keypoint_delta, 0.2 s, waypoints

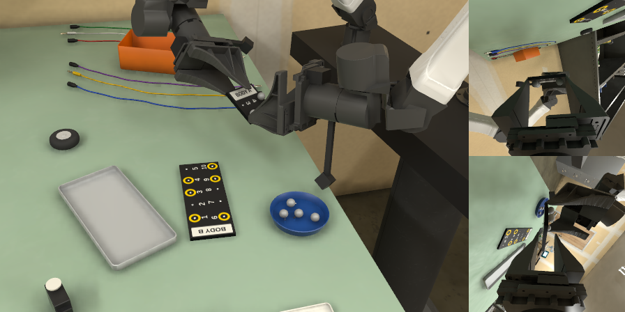R 25 444 778, 43 38 -82, 44 -88 -18, 30. L 69 468 739, -77 19 61, -63 -17 -75, 69. Camera 563, 2 60 80, 100 -3 0

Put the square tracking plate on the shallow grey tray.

R497491512500501501500501500 L499499500504503504499501496
